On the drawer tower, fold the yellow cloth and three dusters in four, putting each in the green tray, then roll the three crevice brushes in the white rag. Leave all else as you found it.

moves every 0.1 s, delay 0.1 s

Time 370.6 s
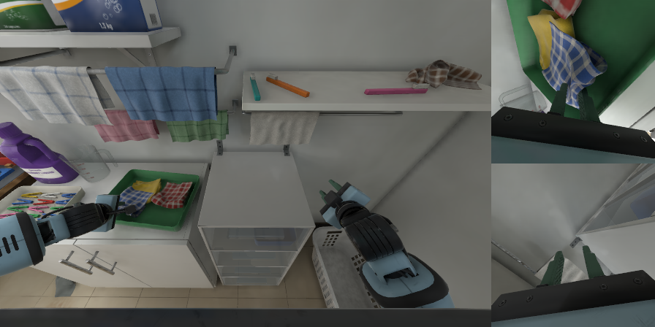C543 R563608333505541591448579467035e598624229 L377642334473573563492563423022e356567240 E500543

L504488490501500501500
L505486488
L505485488
L506484488499500500500
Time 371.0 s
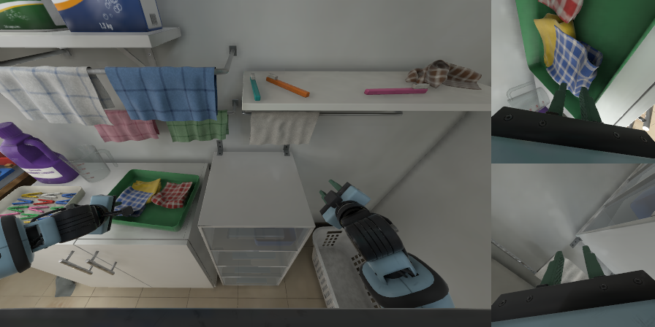C543 R563608333505541591448579467035e598624229 L379637329473572563491564423025e355564237 E500543

L505484488498500500505
L505483489498500500500
L504483490498500500509
L503484491498500500500
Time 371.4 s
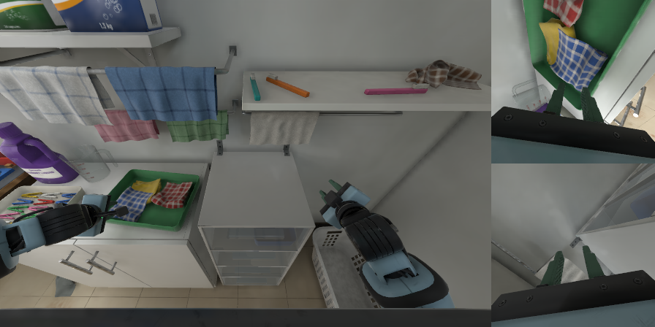C543 R563608333505541591448579467035e598624229 L381630324473574562491562422033e354560234 E500543

L503485493498500500500
L502487495498500500500
L502490496
L501495498499500500500
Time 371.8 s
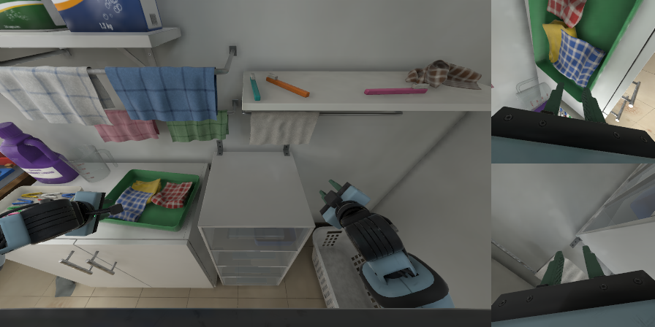C543 R563608333505541591448579467035e598624229 L382623322472575560491560420034e353557231 E500543

L500499499
hold
hold
E498499
E481494
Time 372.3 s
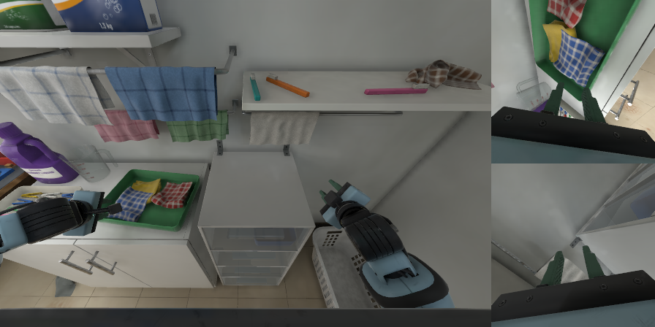C543 R563608333505541591448579467035e598624229 L382623321472576559491559420034e353556231 E500543

E454487
E430480
E424478
E442483
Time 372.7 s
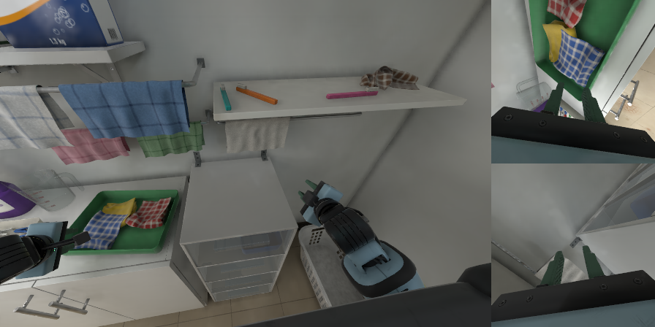C540 R541609343488541590455579458035e596625248 L366624297462576553506559420034e355557202 E489540

hold
hold
hold
hold
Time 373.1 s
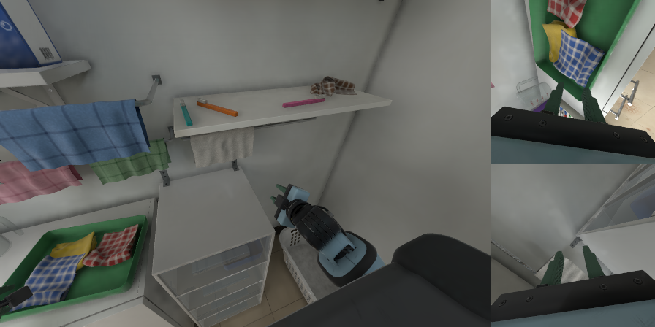C538 R523610348474541587462579451035e591626262 L357625275454576546518559421034e361558180 E480537

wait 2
R504498501500502502500
R509495503499503503500
R514492505497505505500
R517490507497507507500
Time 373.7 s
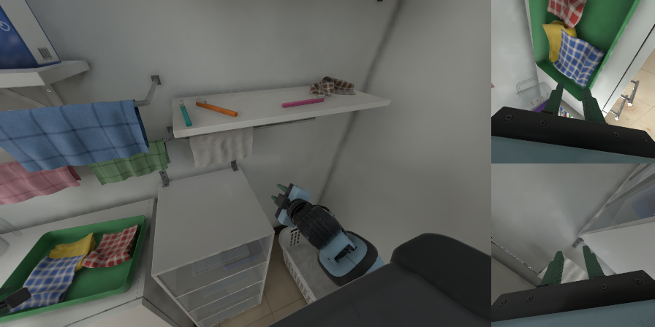C538 R524609349475541587460578452035e591626262 L357625275454576546519559421034e361558180 E480537

R519488507497508508500
R521486507496508508500
R523484507496508508500
R523484508496509508500
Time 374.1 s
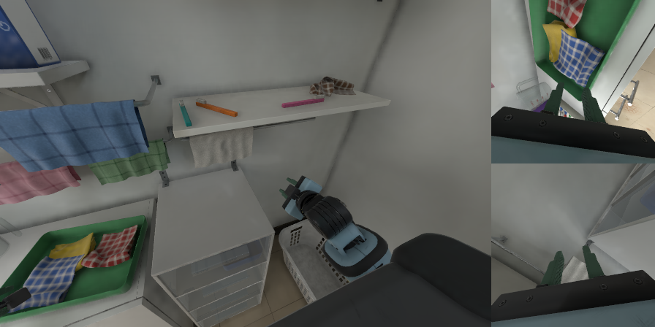C538 R532604352480544588446570453035e591626264 L357625275454576546519559421034e361558180 E480537

R523483508496509508500
R523482508496509508500
R523481508496509508500
R523481507496508508500
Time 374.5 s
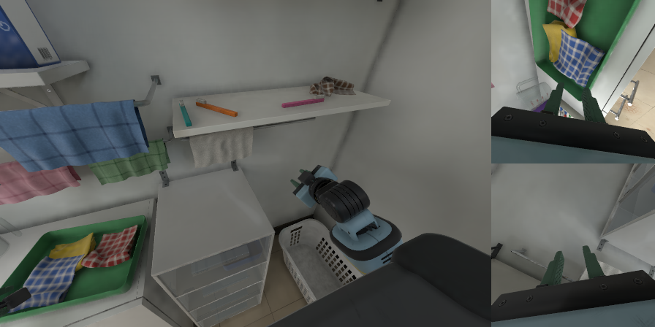C538 R542596355486547587432560457035e589625269 L357625275454576546519559421034e361558180 E480537

R523480507497508508500
R524479508497509508500
R524477508496509508500
R525476507496509508500
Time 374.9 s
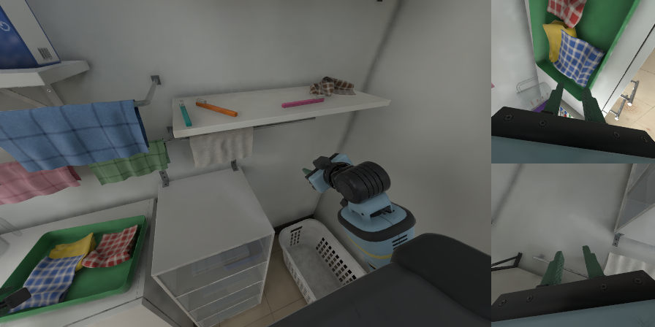C538 R552588359491550586421548463035e587622277 L357625275454576546519559421034e361558180 E480537

R525474507497509508500
R525473507497509508503
R526471507497509508500
R526471507497510508500
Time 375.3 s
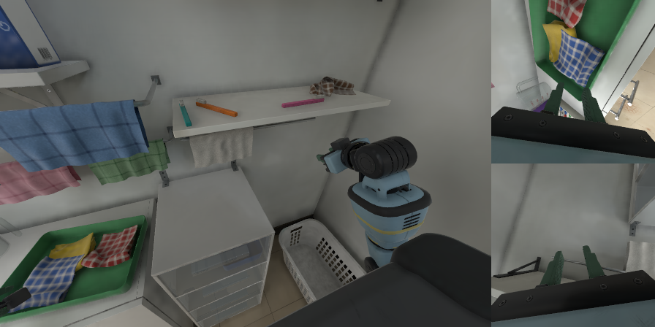C538 R563577362495554584411536472038e586616288 L357625275454576546519559421034e361558180 E480537

R524470507497510508500
R523469507497509508500e514470525
R522469507497509508500e531463518
R522468508497509507500e543455512
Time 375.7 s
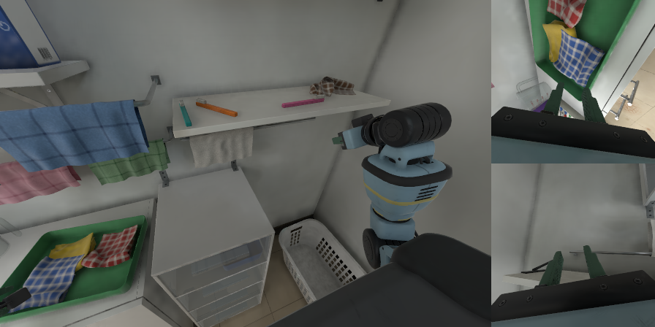C538 R573564365500557582404524483038e588605300 L357625275454576546519559421034e361558180 E480537

R520465508496509507500e544448508
R519462509496510507500e539444507
R517462511496510506500e529445506
R515465512496509506503e519449506
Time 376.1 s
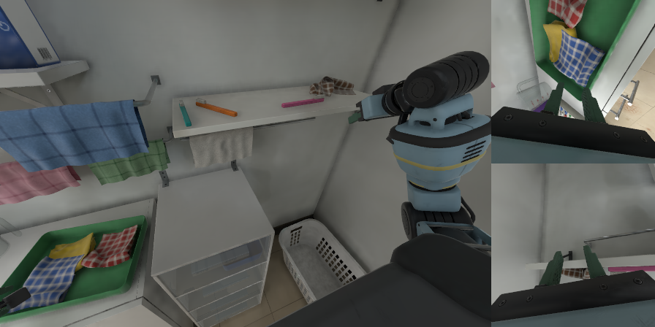C538 R582549369506562578401513497038e606583304 L357625275454576546519559422034e361558180 E480537

R514469513496509507500e511456506
R513476515496509506500e504464506
R510481521495509505500e495469510
R506484527495509504500e487472514
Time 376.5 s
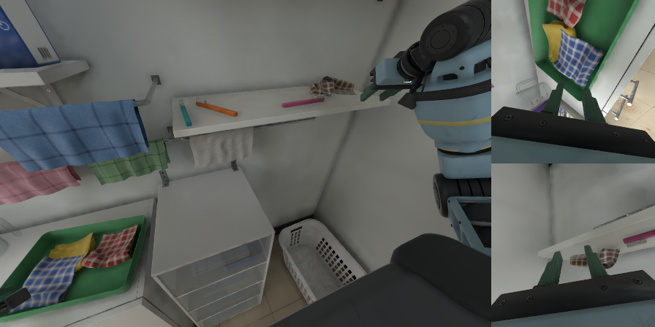C538 R588536375511569572401505510041e611564307 L357625275454576546519559421034e361558180 E480537

R501490534495508503500e482474516 L500501500
R498492537496507503500e478475516
R497495532497506502500e478480514
R497498524498504501500
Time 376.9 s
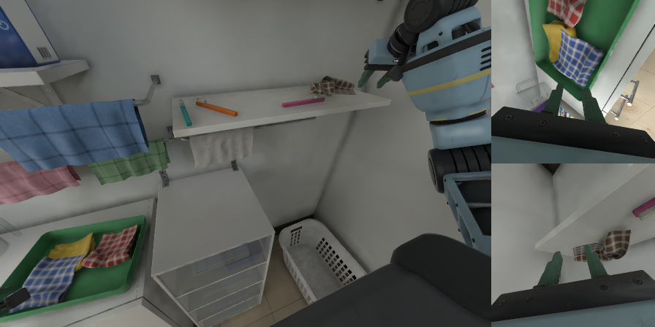C538 R590531388515575564403501523041e604552313 L357625275454576546519559421034e361558180 E480537

R497500513
R498499505500500500500
hold
hold
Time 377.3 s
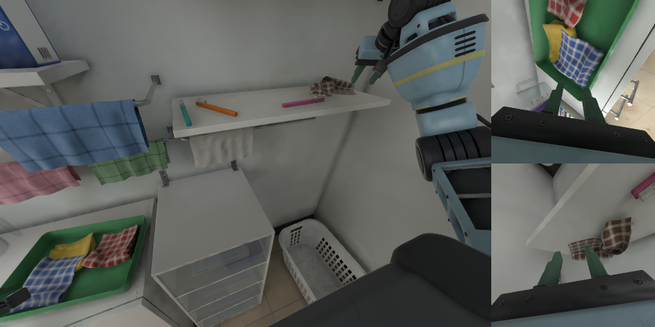C538 R589530395517577562404500526041e599548316 L357625275454576546519559421034e361558180 E480537

hold
hold
R501502504
R502504509500499500500
R502506514
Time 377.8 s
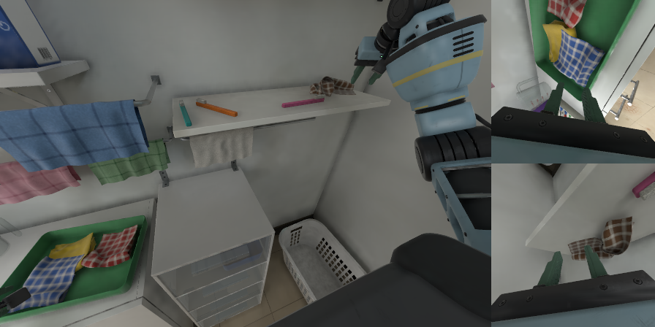C538 R589531396517577562403500526041e598548317 L357625275454576546519559421034e361558180 E480537

R502507517499498500500
R503508520499498500500
R504508521499498500500
R504509522500498500500
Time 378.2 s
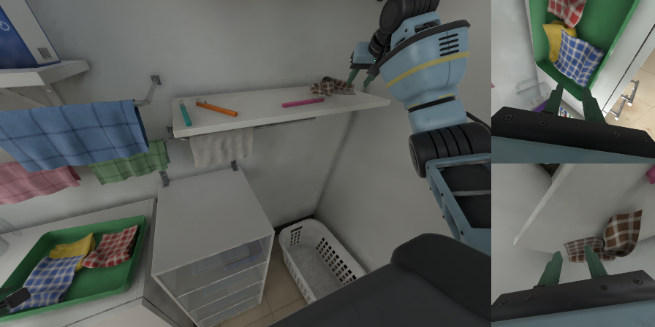C538 R591534404515578561403500524041e596547318 L357625275454576546519559421034e361558180 E480537

R504509521500498500500
R504508520499498500500
R503507518
R502506514500499500500
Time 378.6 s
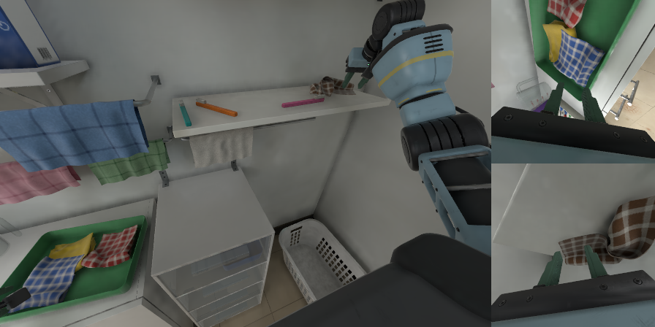C538 R592538413513579560402500521041e591544320 L357625275454576546519559421034e361558180 E480537

R502504511500499500500
R501502506
hold
R500500500
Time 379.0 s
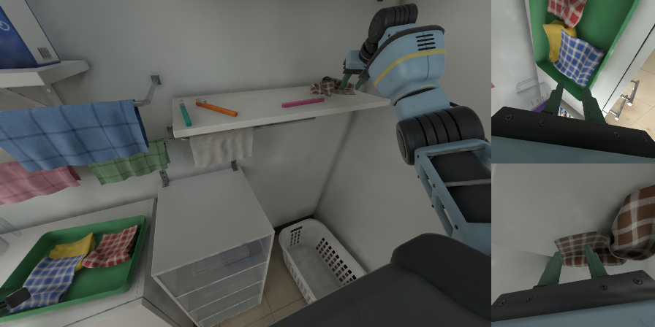C538 R593539416512579560402500520041e587541321 L357625275454576546519559421034e361558180 E480537

hold
hold
R501502501
R502505501500501500500
R502507501
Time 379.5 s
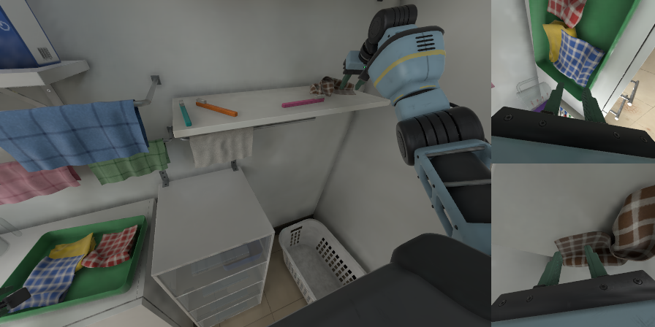C538 R593540417513579560402500520041e588541321 L357625275454576546519559421034e361558180 E480537

R502507501500501501500
R502507502500502501500
R502506502
R501504501
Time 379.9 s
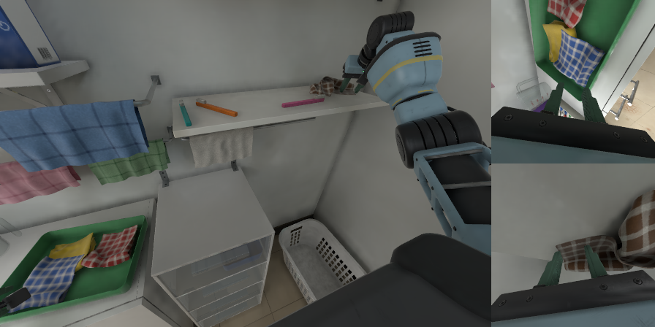C538 R594543417513579560403500522041e588543321 L357625275454576546519559421034e361558180 E480537

R501503500500500500497
R501503500500500500496
R501503500499500500490
R500503501499500500503
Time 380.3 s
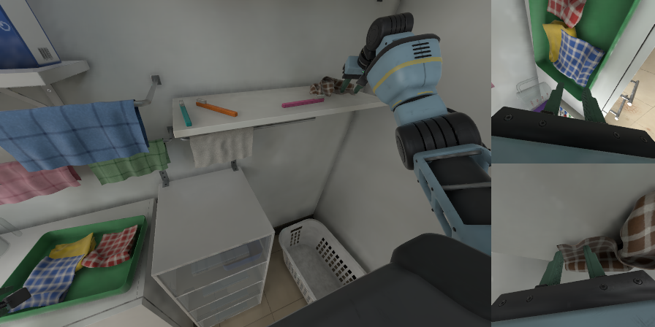C538 R594543417514578561403500522032e589543321 L357625275454576546519559421034e361558180 E480537

hold
hold
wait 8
R501504500
hold
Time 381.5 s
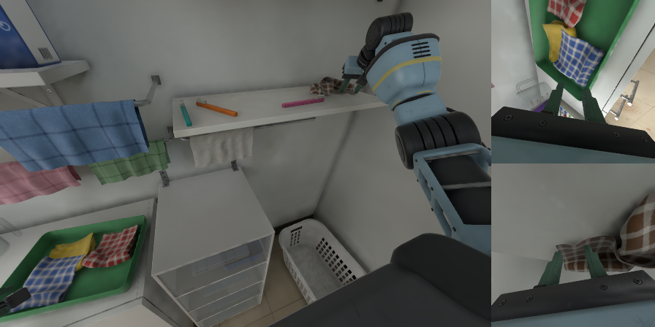C538 R594543417514578560403500522040e588543321 L357625275454576546519559421034e361558180 E480537

hold
hold
R501503501499500501492
R500503501
R498504501499500500490
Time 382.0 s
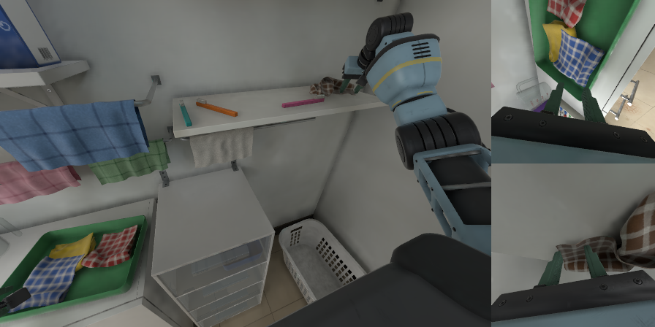C538 R594543417514578561402500522038e589543321 L357625275454576546519559421034e361558180 E480537

R497503502
R496503502500500500495
R496504502500500501500
R497504501499500501495
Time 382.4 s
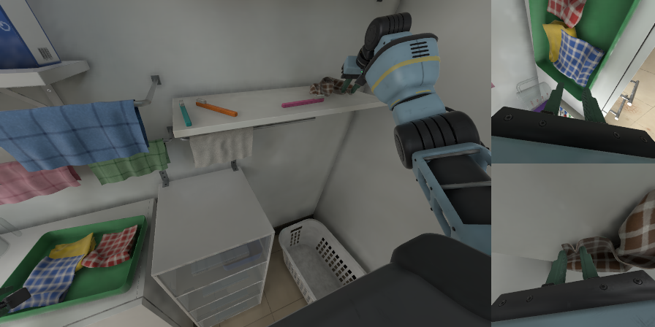C538 R593543418514578561403500522023e588543321 L357625275454576546519559421034e361558180 E480537

R497504501
R497503502499500500494
R497504502
R497503502500500500493
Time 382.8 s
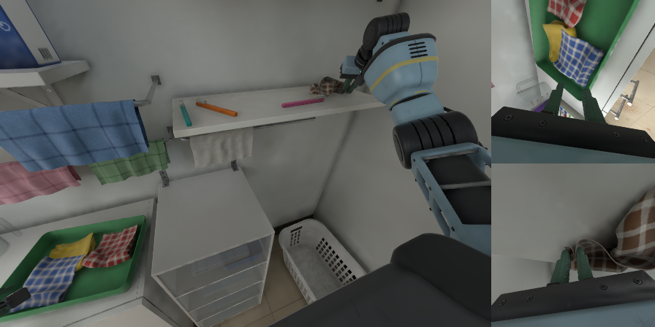C537 R592543418514578560403500522013e587543321 L357625275454576546519559421034e361558180 E480537

R496503502500500500493
R497504502
R497504502
R497503501
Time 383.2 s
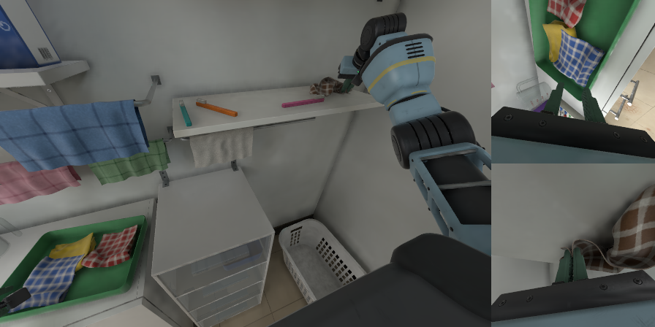C538 R591543418514578561403500522004e587543321 L357625275454576546519559421034e361558180 E480537

R498504501
hold
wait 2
R500503501
hold
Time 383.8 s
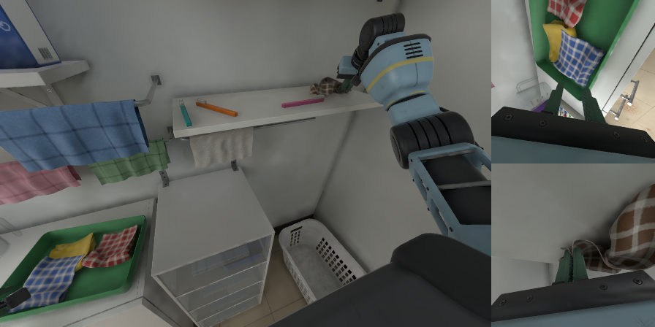C537 R590543418514578561403500522004e586543322 L357625275454576546519559421034e361558180 E480537

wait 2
R501498500500500500500
R501494498
R502489495501500500495
R503484493
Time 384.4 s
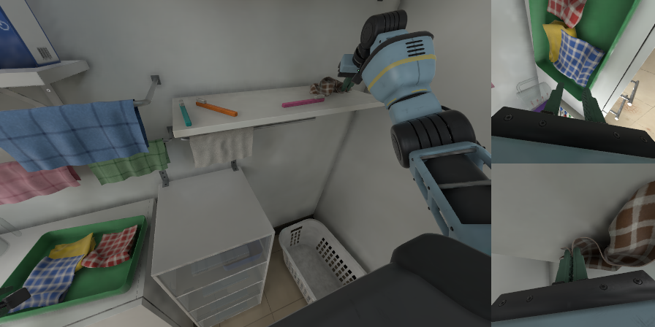C538 R590541417514578561403500522003e586543321 L357625275454576546519559421034e361558180 E480537

R504482491502501500500
R504481491503501499500
R505482490503500499500
R505482489503499499500
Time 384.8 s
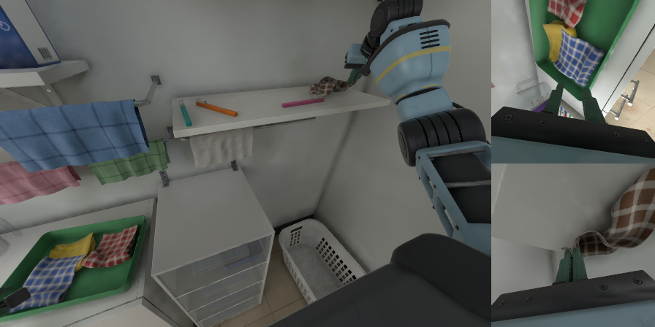C538 R592533414515576564403500523003e588541320 L357625275454576546519559421034e361558180 E480537

R505483487503499499500
R505483487504500499500
R506483487504500499500
R506484486504499499500
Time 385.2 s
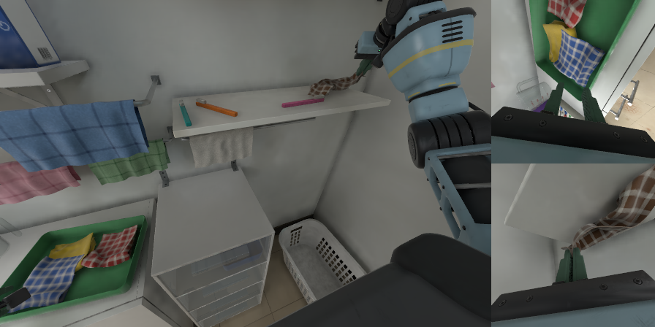C538 R594525408515572568403500522003e592542319 L357625275454576546519559421034e361558180 E480537

R506484485504499499500
R506485485503500499500
R505485485503500499500
R505485485504499499500
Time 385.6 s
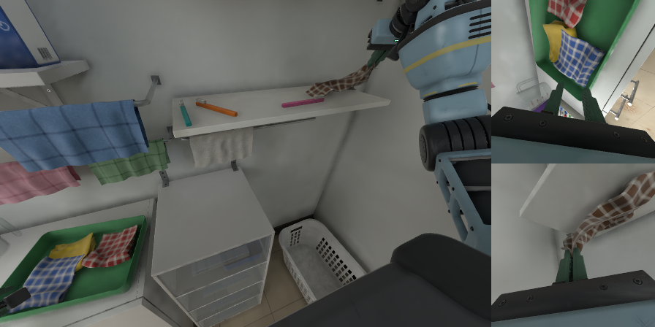C538 R597518402516568572402500521003e597542317 L357625275454576546519559421034e361558180 E480537

R505486484504499499500
R506487484504499500500
R505486483504499500500
R505486483503499499500
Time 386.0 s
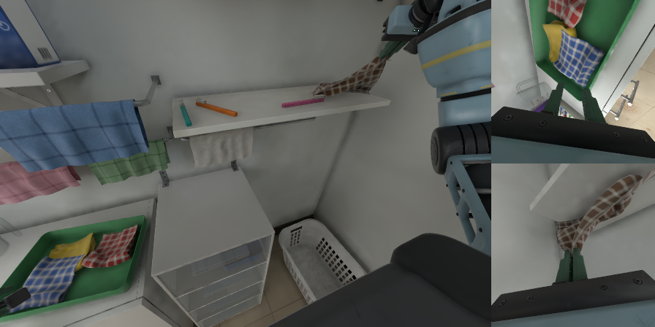C538 R599512395515563576402499520003e601543315 L357625275454576546519559421034e361558180 E480537

R504487483503499499500
R504487482504499499500
R505487482504499499500e512499492
R504488482504499499500
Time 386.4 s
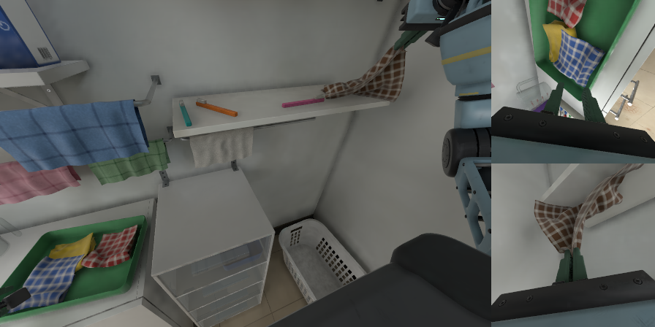C538 R601506387515558580402500519003e605543312 L357625275454576546519559421034e361558180 E480537

R504488482504499499500
R502488482504498500500
R502489482503498500500
R501489481503498499500
